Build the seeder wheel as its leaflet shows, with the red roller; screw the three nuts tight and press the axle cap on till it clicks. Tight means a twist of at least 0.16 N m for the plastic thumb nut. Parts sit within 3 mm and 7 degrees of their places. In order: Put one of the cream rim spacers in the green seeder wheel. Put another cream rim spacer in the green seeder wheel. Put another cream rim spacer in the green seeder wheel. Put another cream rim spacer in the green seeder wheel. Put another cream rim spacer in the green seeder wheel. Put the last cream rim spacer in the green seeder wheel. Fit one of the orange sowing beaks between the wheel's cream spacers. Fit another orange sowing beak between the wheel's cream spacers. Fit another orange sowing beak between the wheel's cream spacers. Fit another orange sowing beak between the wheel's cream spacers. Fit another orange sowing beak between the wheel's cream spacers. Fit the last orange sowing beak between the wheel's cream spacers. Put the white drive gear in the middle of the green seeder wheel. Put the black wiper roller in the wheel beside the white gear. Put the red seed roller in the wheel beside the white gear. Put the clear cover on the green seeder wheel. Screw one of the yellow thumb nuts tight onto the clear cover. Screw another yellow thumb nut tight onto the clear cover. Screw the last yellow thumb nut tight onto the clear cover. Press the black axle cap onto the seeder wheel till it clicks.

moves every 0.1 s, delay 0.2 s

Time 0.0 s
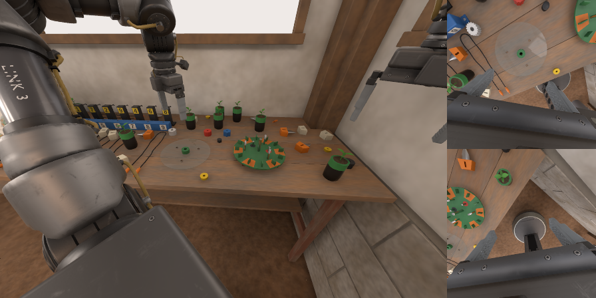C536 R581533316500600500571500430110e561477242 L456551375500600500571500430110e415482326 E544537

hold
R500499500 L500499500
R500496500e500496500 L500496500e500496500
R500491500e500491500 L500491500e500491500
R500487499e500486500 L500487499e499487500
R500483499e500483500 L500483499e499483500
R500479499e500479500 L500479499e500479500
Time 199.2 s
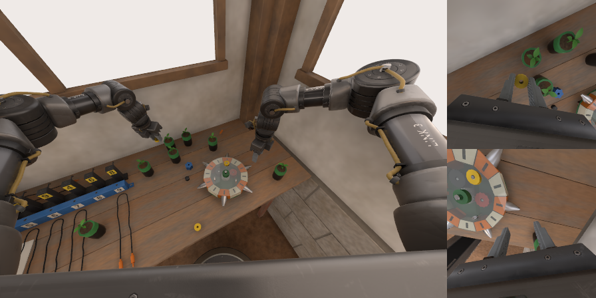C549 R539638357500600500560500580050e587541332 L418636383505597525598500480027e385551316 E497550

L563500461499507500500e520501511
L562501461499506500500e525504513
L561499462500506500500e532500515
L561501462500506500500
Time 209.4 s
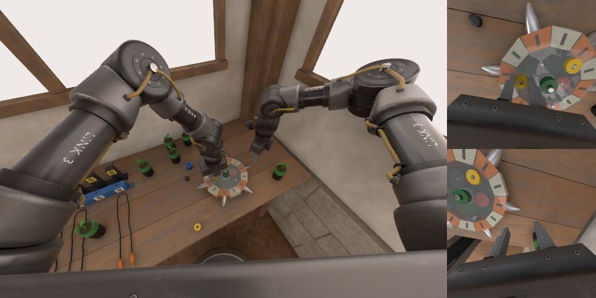C549 R539638357500600500560500580050e587541332 L488654339500600500592500539026e457531325 E497550

L501501499500490500510e487510505
L502500499500478500500e475519509
L502501499500460499500e461533512
L500500500500446499500e462536510
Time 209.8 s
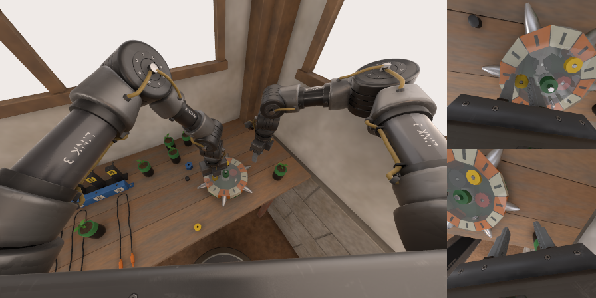C549 R539638357500600500560500580050e587541332 L488654339500600500591500541026e456532326 E497550

L498500500500438500500
L499499500500437500500
L501501499500438500500
L501500500500438500500
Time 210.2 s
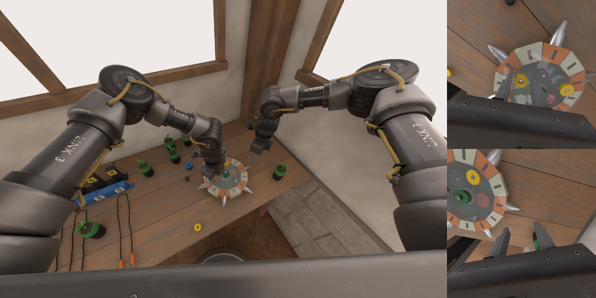C549 R539639357500600500560500580050e587541332 L489654338501600500556500583036e443544329 E497550

L500500500500437500500
L499500500500437500500
L500500500500437500500
L500500500500437500500e496513500
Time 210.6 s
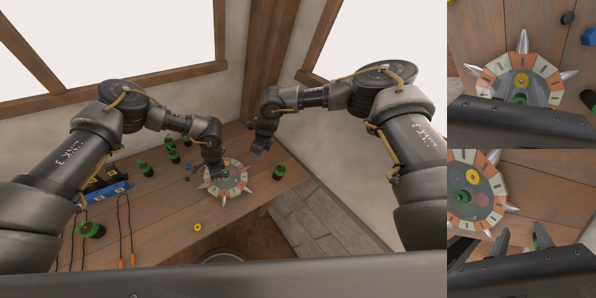C549 R539639357500600500560500580050e587542332 L489655338500600500463500593036e438552330 E497550

L501500499500437500500e498510500
L500500500500437501500
L500500500500437500500
L500500500500437500500e497506499
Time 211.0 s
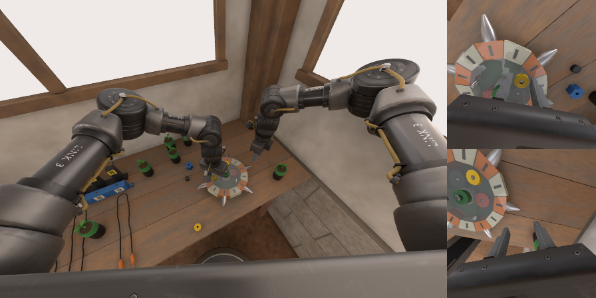C549 R539638357500600500560500580050e587541332 L489654338500600500406500533036e436556330 E497550

L500500500500438500500e501501500
L500500500500438500500e501498500
L500500499500437500500e500502500
L500500499500437500500e500500500
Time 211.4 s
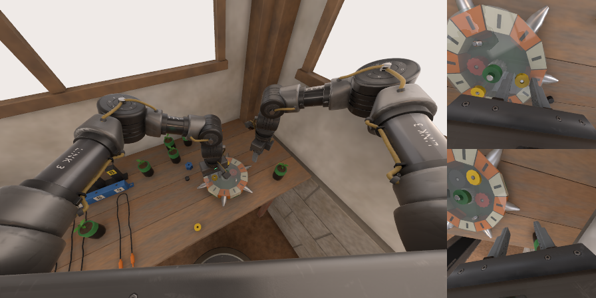C549 R539638357500600500560500580050e587541332 L489654338500600500409500459036e435559329 E497550

L500500499500437500500e501501500
L500500500500437500500e501501500
L500500500500437500500e501501500
L500500500500437500500e501501500
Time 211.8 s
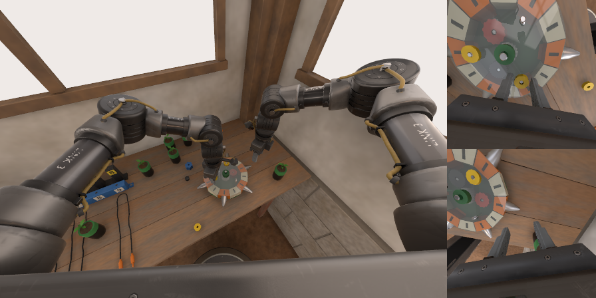C549 R539638357500600500560500580050e587541332 L489654338500600500481500402036e435560329 E497550

L500500500500437500500e501501500
L500500500500441500500e500499500
L500500499500461500500
L500499500500483500500
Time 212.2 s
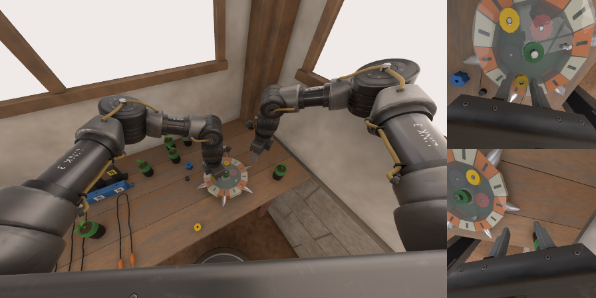C549 R539638357500600500560500580050e587541332 L489654338500600500562500422036e435560329 E497550

hold
hold
hold
L499500499500510499464
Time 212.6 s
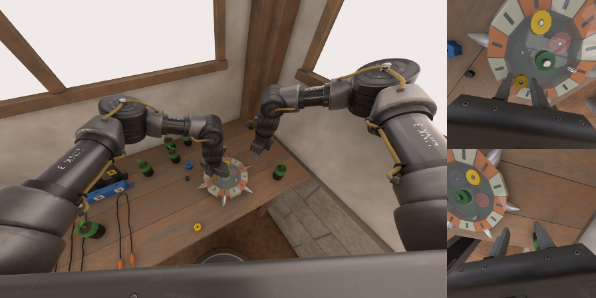C549 R539638357500600500560500580050e587541332 L489654338500600500585500448036e435560329 E497550

L498499499500522499500
L498499500500539500500e502488501
L500499500500553500500
L500499500500562500500
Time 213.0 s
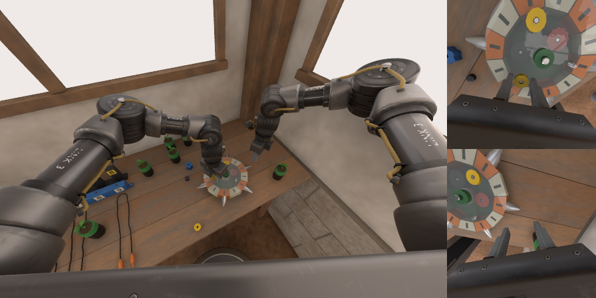C549 R539638357500600500560500580050e587541332 L488654338500600500578500437029e434559329 E497550

L500499500500564500500e508483501
L500499500500563500500
L500499500500564500500
L500499500500564500500e510482500
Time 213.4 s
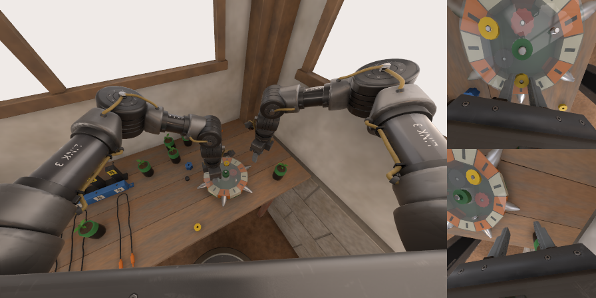C549 R539638357500600500560500580050e587541332 L488654338500600500512500401028e436554330 E497550

L500499500500564500500
L500499500500563500500
L499499500500563500500
L499499500500563500500e506492499
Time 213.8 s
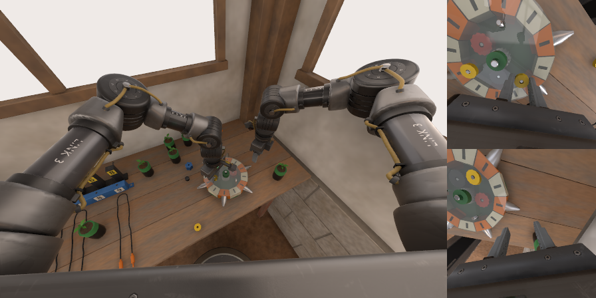C549 R539638357500600500560500580050e587541332 L489654338500600500432500427028e440547330 E497550

L499499500500563500500e500498500
L499499500500564500500
L499499500500563500500e500499500
L499499500500564500500e499503500
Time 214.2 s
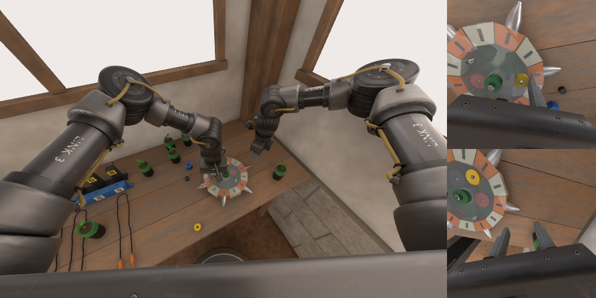C549 R539638357500600500560500580050e587541332 L488654338500600500400500494028e443544329 E497550

L499499500500563500500
L499499500500563500500e500499500
L499499500500563500500e499501500
L499499500500564500500e498502500
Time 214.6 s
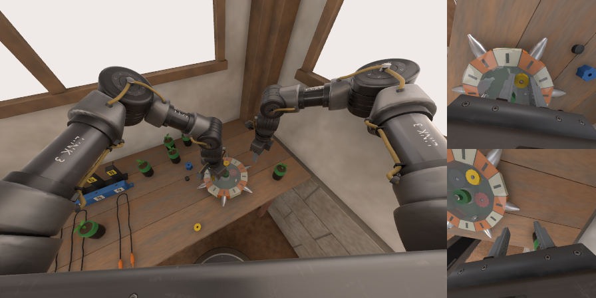C549 R539638357500600500560500580050e587541332 L488654338500600500439500579028e443544329 E497550

L499499500500564500500e500498500
L499499500500563500500e500498500
L499499500500563500500e499502500
L499499500500563500500
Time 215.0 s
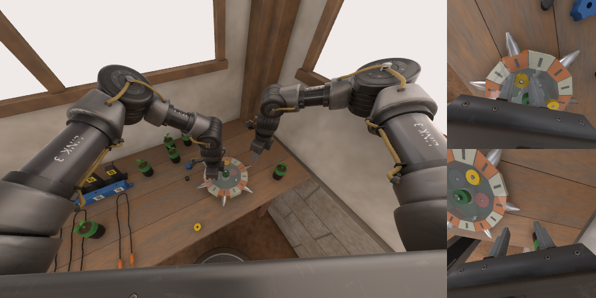C549 R539638357500600500560500580050e587541332 L489654338500600500510500600028e443543329 E497550

L499499501500559500500
L499499501500539500500
L499499501500518500500
hold
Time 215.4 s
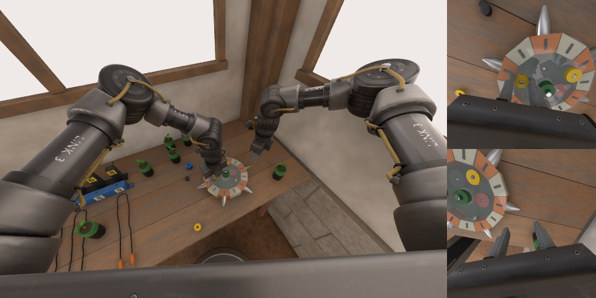C549 R539638357500600500560500580050e587541332 L489654338500600500581500558028e444543329 E497550

hold
L499498501500490500510
L499498501500477500508
L500498501500459500500
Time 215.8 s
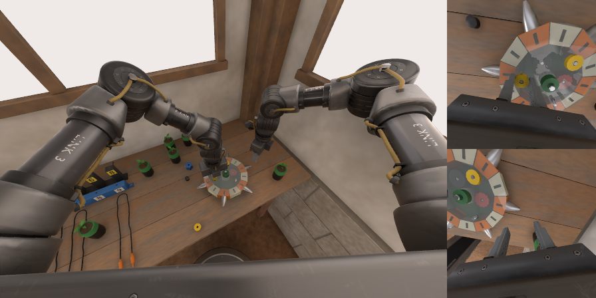C549 R539638357500600500560500580050e587541332 L488654338500600500593500536028e444542329 E497550

L501500500500445500500
L500500500500437500500
L500501499500435500500
L500500499500435500500
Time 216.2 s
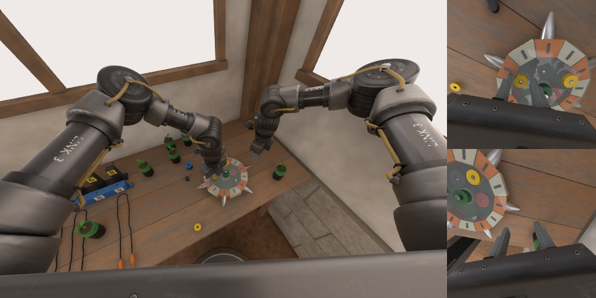C549 R539638357500600500560500580050e587541332 L488654339500600500566500575036e442545329 E497550

L500500500500434500500
L500500500500435500500
L500500500500434501500e494514499
L500500500500435501500
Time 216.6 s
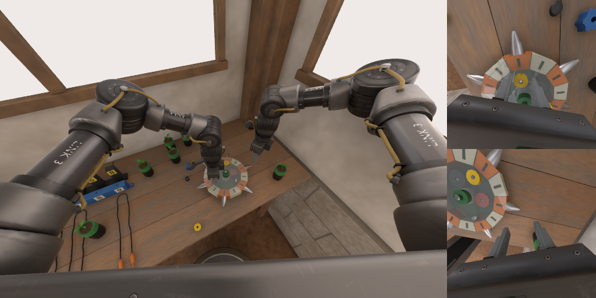C549 R539638357500600500560500580050e587541332 L488654338500600500483500599036e437552330 E497550

L500500499500435500500
L500500499500435500500e495513499
L500500500500435500500e500504500
L500500500500435501500
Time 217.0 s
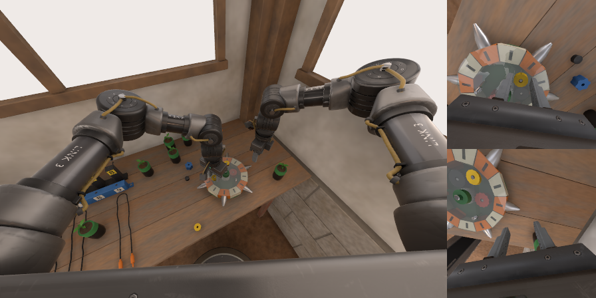C549 R539638357500600500560500580050e587541332 L488653338500600500413500549036e435558329 E497550

L500500500500434500500e500501500
L500500499500435500500e500502500
L500500500500435500500e500497500
L500500499500435500500e500502500
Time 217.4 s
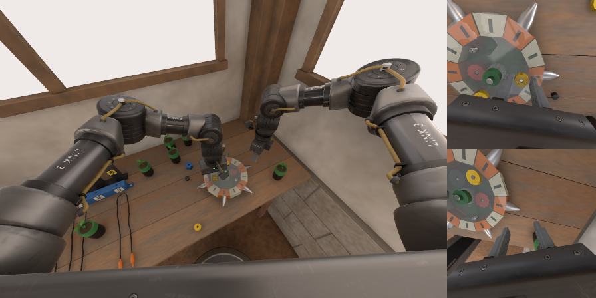C549 R539638357500600500560500580050e587541332 L488653338500600499404500473036e434560329 E497550

L500499500500435500500e502498501
L500500500500435500500
L500500500500435500500e500500500
L500500500500435500500e501498500
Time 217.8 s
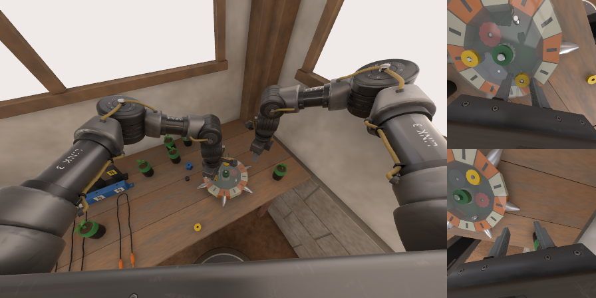C549 R539638357500600500560500580050e587541332 L488654338500600500471500404036e434560329 E497550

L500499500500435500500e501496500
L500500500500435500500
L500500500500439500500e498510499
L500500500500459500500
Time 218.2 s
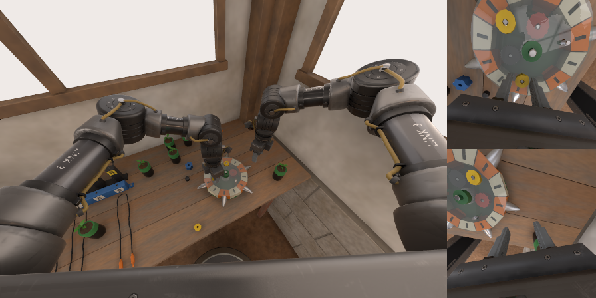C549 R539638357500600500560500580050e587541332 L489654338500600500556500417036e434560329 E497550

L499500500
L500500499
hold
hold
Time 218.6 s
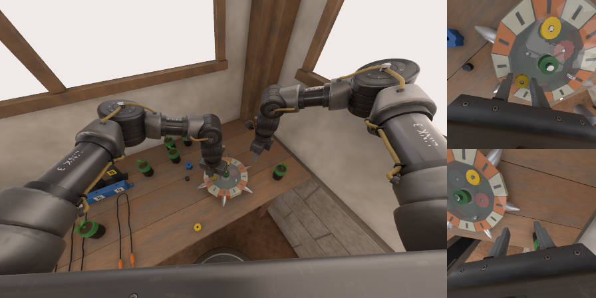C549 R539638357500600500560500580050e587541332 L488654339500600501593500462036e433563329 E497550

hold
L500500500499510500464
L501501499499522500500
L501501500499540500500
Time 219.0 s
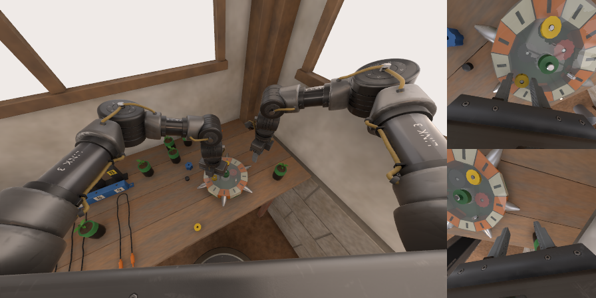C549 R539638357500600500560500580050e587541332 L488654338500600501592500462036e433563329 E497550

L500501500500554500500e506486502
L499501500500562500500
L499501500500565500500
L499501500500565500500e507485501
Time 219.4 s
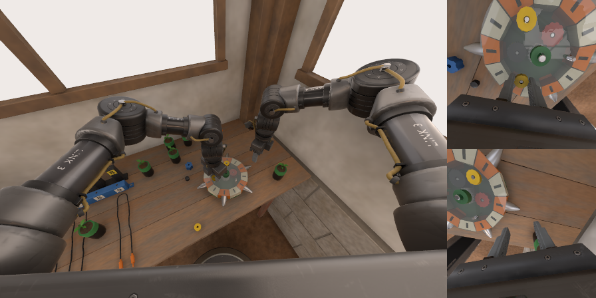C549 R539638357500600500560500580050e587541332 L489654338500600499564500424028e435560329 E497550

L499501500500566500500
L499501501500565500500
L499501501500565500500e510482500
L499501501500565500500
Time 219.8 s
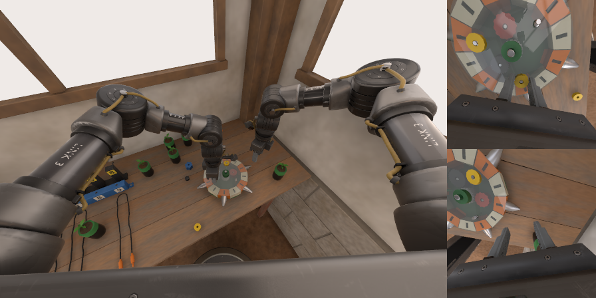C549 R539638357500600500560500580050e587541332 L489654338500600500481500402028e437553330 E497550

L499501501501565501500
L499501502501565500500
L499501502500565500500e507491499
L500501502500564500500e503495500
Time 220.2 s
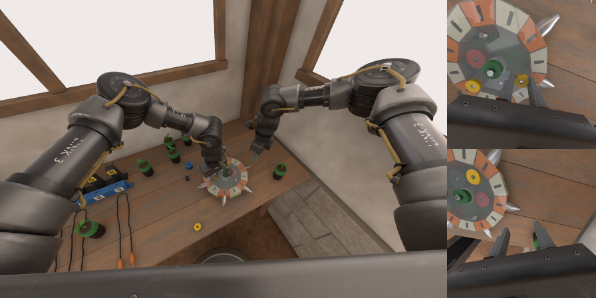C549 R539638357500600500560500580050e587541332 L489653338500600500412500453028e441546330 E497550

L500501502501565500500e501498500
L500501502501565500500e500499500
L500501502500565500500e500499500
L501501502500564500500e500502500
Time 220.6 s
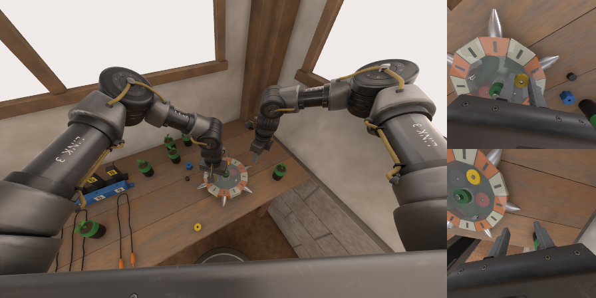C549 R539638357500600500560500580050e587541332 L489654338500600500408500538028e443544329 E497550

L501501501500564500500e497501501
L501501501500565499500e499501500
L501501501500565499500e499501500
L501501501500565499500e499501500
